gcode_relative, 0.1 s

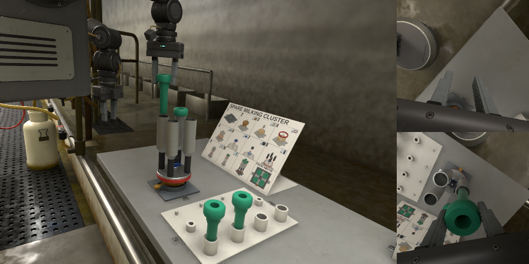R 532 18 379, -1 0 -100, -36 93 0, 50. L 499 261 214, 0 0 -100, 99 11 0, 35. Base. Camera -111 -530 460, 81 51 -29, 55 -83 7

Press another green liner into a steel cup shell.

T1 G91 G1 X0.1 Y0.1 Z-7.3 A0.0 B0.0 C0.0 S41.4
